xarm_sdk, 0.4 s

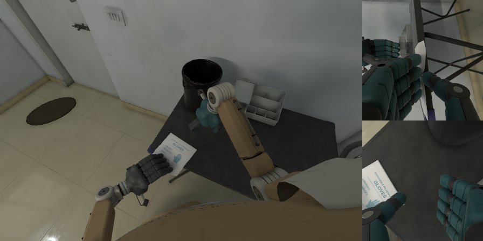R 456 -287 850, 20 1 -98, 8 -100 0, 69, tips 0 -49 180, 43 46 184, 14 46 184, -14 46 184, -43 46 184. L 375 -39 742, 26 -95 -16, -2 16 -99, 0, tips 0 12 181, 43 -13 185, 14 -13 185, -14 -13 185, -43 -13 185. Camera 85 -27 1498, 55 -20 -81, -35 -94 0
right.set_servo_cartesian([456.0, -286.8, 850.0, 180.0, -11.4, 4.3])
right.set_gripper_position(375)
right.move_thumb(0.0, -49.1, 180.4)
right.move_index(42.7, 45.7, 183.7)
right.move_middle(14.2, 45.7, 183.7)
right.move_ring(-14.2, 45.7, 183.7)
right.move_little(-42.7, 45.7, 183.7)
left.set_servo_cartesian([375.4, -39.5, 742.1, -99.1, 1.1, -164.9])
left.set_gripper_position(0)
left.move_thumb(0.0, 12.0, 180.9)
left.move_index(42.7, -13.0, 185.0)
left.move_middle(14.2, -13.0, 185.0)
left.move_ring(-14.2, -13.0, 185.0)
left.move_little(-42.7, -13.1, 185.0)

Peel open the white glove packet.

right.set_servo_cartesian([456.3, -287.4, 850.0, 180.0, -11.4, 4.3])
right.set_gripper_position(379)
right.move_thumb(0.0, -48.9, 180.4)
right.move_index(42.7, 45.5, 183.7)
right.move_middle(14.2, 45.5, 183.7)
right.move_ring(-14.2, 45.5, 183.7)
right.move_little(-42.7, 45.5, 183.7)
left.set_servo_cartesian([374.8, -40.0, 745.7, -99.5, 0.4, -164.9])
left.move_thumb(0.0, 10.3, 180.1)
left.move_index(42.7, -8.7, 183.9)
left.move_middle(14.2, -4.9, 183.4)
left.move_ring(-14.2, -9.6, 184.0)
left.move_little(-42.7, -16.7, 183.4)
